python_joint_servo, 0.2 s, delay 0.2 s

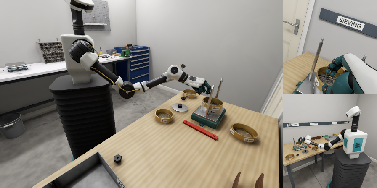R joints 43 11 70 -31 -55 62, 700 -417 148, 53 -15 -83, 48 -76 44, 27, tips 15 25 125, 24 67 126, 6 68 125, -10 41 64, -22 40 57. Torso joints 311. Base. Camera 140 -975 484, 25 86 -45, 96 -28 0
arm.servo_j([0.756, 0.191, 1.222, -0.538, -0.966, 1.089])
arm.gripper.move(0.027)
arm.move_thumb(0.015, 0.025, 0.125)
arm.move_index(0.024, 0.067, 0.126)
arm.move_middle(0.006, 0.068, 0.125)
arm.move_ring(-0.010, 0.041, 0.064)
arm.move_little(-0.022, 0.040, 0.057)
torso.move(0.311)
base.move(0.000, 0.000, 0.000)

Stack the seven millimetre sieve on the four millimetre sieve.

arm.servo_j([0.672, 0.159, 1.346, -0.258, -0.857, 0.867])
arm.move_thumb(0.015, 0.026, 0.125)
arm.move_middle(0.006, 0.068, 0.126)
arm.move_ring(-0.010, 0.040, 0.065)
arm.move_little(-0.021, 0.040, 0.058)
